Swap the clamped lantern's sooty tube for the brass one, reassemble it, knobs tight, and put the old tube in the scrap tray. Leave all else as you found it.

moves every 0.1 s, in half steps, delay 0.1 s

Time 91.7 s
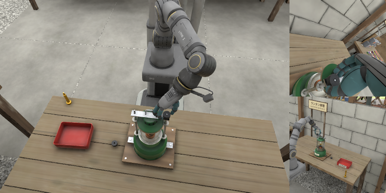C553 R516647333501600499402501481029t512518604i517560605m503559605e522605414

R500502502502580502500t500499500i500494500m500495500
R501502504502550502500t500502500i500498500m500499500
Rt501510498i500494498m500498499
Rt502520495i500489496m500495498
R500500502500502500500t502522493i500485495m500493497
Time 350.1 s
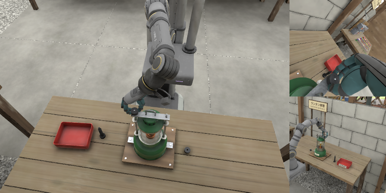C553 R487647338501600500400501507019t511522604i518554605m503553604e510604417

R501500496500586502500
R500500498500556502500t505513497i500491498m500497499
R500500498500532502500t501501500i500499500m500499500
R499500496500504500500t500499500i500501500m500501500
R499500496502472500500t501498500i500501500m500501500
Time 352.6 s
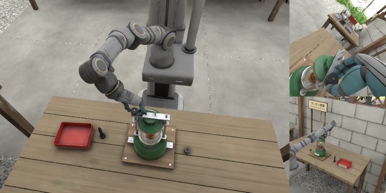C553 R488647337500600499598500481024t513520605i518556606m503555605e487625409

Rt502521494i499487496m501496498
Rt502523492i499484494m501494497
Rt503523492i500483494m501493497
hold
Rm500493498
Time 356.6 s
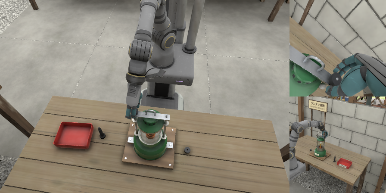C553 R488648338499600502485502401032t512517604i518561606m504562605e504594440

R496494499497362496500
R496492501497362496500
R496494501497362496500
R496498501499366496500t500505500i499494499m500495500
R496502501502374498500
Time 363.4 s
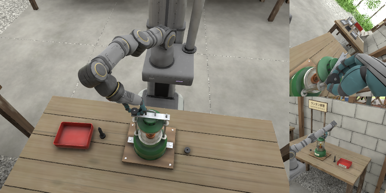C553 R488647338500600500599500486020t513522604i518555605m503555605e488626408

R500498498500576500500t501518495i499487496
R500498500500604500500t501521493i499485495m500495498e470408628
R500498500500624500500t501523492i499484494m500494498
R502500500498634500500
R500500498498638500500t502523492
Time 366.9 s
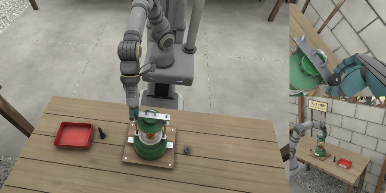C553 R488648338499600502518502402032t512517604i518561605m504561605e494599438

R496496501497362496500t501501500i500499500m500499500
R496498501499368496500t501505500i500495500m500495500
R496502499502376498500
R496504501502398498500t500504500i500495500m500495500
R498506502502424500500t500499500i500495500m500495500
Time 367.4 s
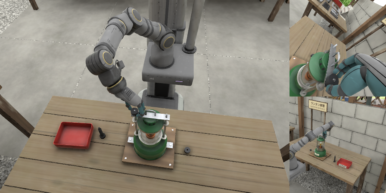C553 R488647337499600499591500459025t513520604i518557605m504557605e483620416

R501506504502454500500t500505499i500496499m500499499
Rt501515496i500490497m500497498
Rt502524493i499486495m500495498
Rm500495498
Rt502520494
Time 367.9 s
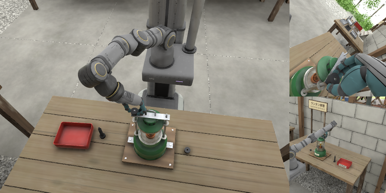C553 R488648338500600500599500485020t513522604i518555605m504554604e489626407

Rt502521493i500486495m500495498
R500500498500506500500
R500498498500526500500
R500498500500550500500
R502498500500580500500t502519494i499488496m500496499e452422615
R502500500500606500500t501514496i499491497m500498499
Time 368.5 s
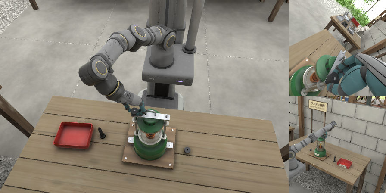C553 R488647338499600500595501468020t513522604i519555605m503554604e483619418

R502500500498622500500
R502500500498630500500
R502502498498632498500t502518495i498488497m501494499
R500502498498632498500
R500502498498632498500t503520494i499487496m501493498
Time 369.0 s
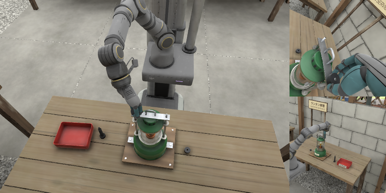C553 R488647338499600501534501406020t512522604i518554605m503555605e494598439

R500502498498632500500t504522493i499486496m500493498
R500500498498632500500t504524491i499484494m500492497
R500500498498630500500
R498500498498624502500
R498500498500616502500t504523492
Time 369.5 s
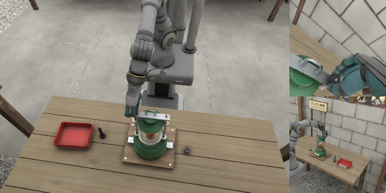C553 R488648338501600500443501418019t512523604i517555605m503555605e510593437

R498500498501592504500
R498500498500568502500t502518495i500488496m500493498
R498500498500540502500t501506498i500496499m500498499
R500500498500516500500t500500499i500501500m500501500
R500500500500484500500t500499500i499502500m500502500
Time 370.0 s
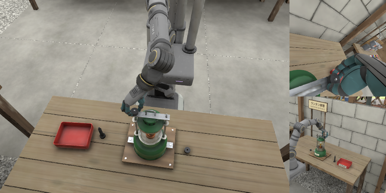C553 R488648337500600500408500461021t512521604i518555605m503555605e510597429

R500500500500452500500t500499500i499502500m500502500
R500500500500416500500t500499500i500503500m500503500e497482555
R500500500500390500500t500496500i500506500m500505500
R498500502500376500500t500496500i500505500
R498498500498370500500t500497500i500503500
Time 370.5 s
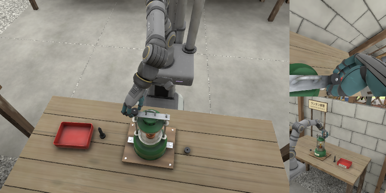C553 R488648338500600501437501422029t512518604i517560606m503560605e509594438

R498498498498368500500t500499500e434512517
R498496498498366498500
R498496498498366498500m501500500
R498494498497366496500
R498496500497366496500
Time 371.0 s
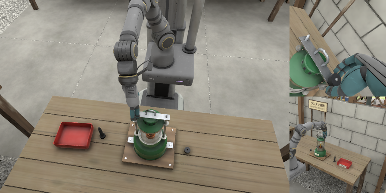C553 R488648338499600501528502404033t512516604i517562606m503561605e491600437

R496498501499368496500t500502500i500496500m500497500
R496500501500374498500t500508500i500494500m500495500
R498502500500384500500t500504500
R500504500500408500500t500504500i500494500m500495500
R500506502502436500500t500499500i500498500m500497500
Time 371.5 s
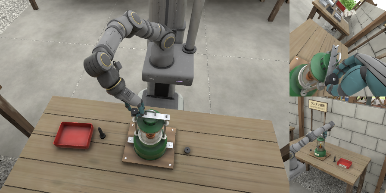C553 R488647338500600499593500464025t513520604i517558606m504557605e484621415

R500504502502464500500t500509498i500493498m500498499
Rt502518495i500488496m500496498
Rt502521494i500487496m500496498
Rt502516496i500490497m500497499
Rt502517495i499488496m500496499
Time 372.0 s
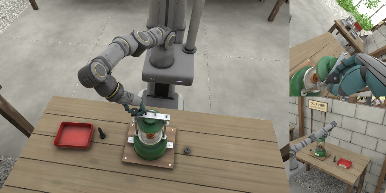C553 R488648338500600500599500486020t512523604i518555605m504554604e489627407

Rt502519494i499486496m500495499
R500498500500512500500t503527490i499481493m500492497
R500498500500532500500t504527489
R500498500500556500500t504525491i499482494
R502498502500588500500t504522493i498484495m501494498
R502498502500612500500t504526490i498481493m501493497e487402632
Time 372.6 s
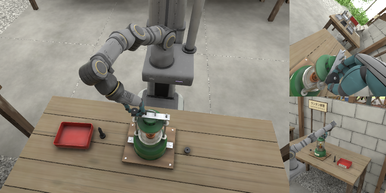C553 R488648338500600500594500466019t512523604i519555606m503553604e482618419

R502500502500624500500t505529488i498480492m501492497
R502500500498622500500t504527490i499482493m500493498
R502500500498600500500t505529488i500480492m500492497
R502500500498572500500
R502500500500540500500t506529488
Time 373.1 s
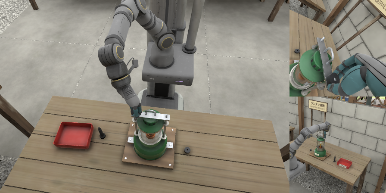C553 R488648338500600500539500408018t511523604i518554605m503553605e491600438

Rt507528489i498482493
R502500500500506500500t508526490m500492497
hold
Rt508525490i498483493m501493497
Rt507525491i498483494
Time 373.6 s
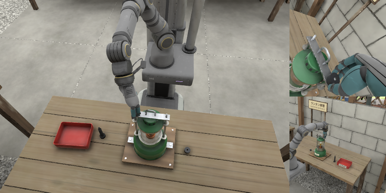C553 R488648338500600500527500404018t510523604i519554605m503553605e493598439

R502500500500512500500t507524491i498484494
R502500498500534500500t508526490i497483493
R502500498500560500500
R502500498500580500500
R502498498500584500500t507529488i500480492m500493497
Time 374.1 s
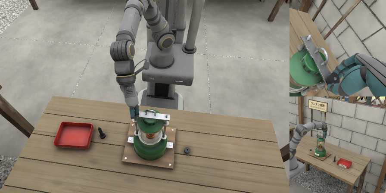C553 R487648338500600500505500400019t512523604i517555605m504553604e501595440

R502498498500576500500
R502498498498554500500m500492497
R502498498498530500500t508529488i498480492
hold
hold
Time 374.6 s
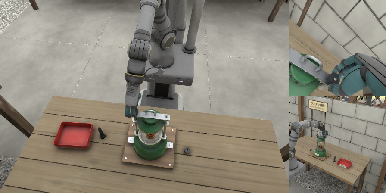C553 R488648338500600500463500407018t510523604i519554605m504554605e508593440

Rt511529487
hold
R502498498500506500500
R502500498500528500500
R502500498500554500500
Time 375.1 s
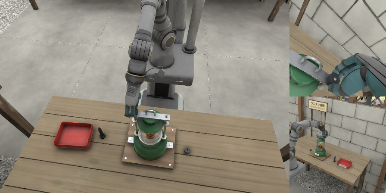C553 R488648338500600500461500408018t510523604i519554605m504554605e509593440

R501498496500566500500
R501498496500564500500t512530488
R499498496500544502500
hold
Rt515530488
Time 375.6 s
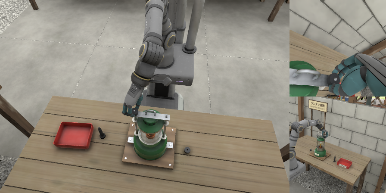C553 R488648338500600500430500429019t508523604i519553605m504554605e510594436

R500498498500504500500t516528488i498483493m500492497
Rt516527489i498484494
Rt516526490m500493497
R500500498500522500500t511525490
R498500500500554500500t503526489i498483493m500491496
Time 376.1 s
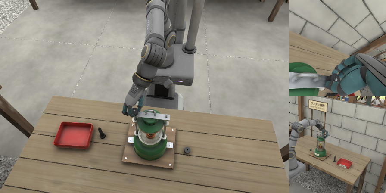C553 R488648337500600500428500430017t520524604i519553605m503554605e510594435

R498500500500566500500t500526489i498482492m501490496
R499498504500548500500t491518492i499483493m501490496
R501496508500524502500t492505498m501491497
Rt492500501i500488496m500493498
Rt491496503i499492497m500495499
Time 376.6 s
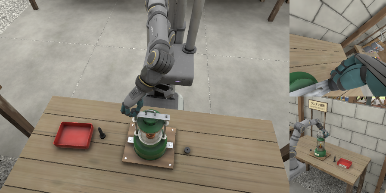C553 R487648336500600499410499456000t524545597i518548604m504552604e510597429

R504498510t490492504i499495498m500497499
Rt492490505i499497499m500497499
R504492510t492488506i499499500m500498500
R504486510502500498500t491483506i500503500m500501500
R504480512t490478507i500508501m500504500
R504474512t490479507i500505501m500502500
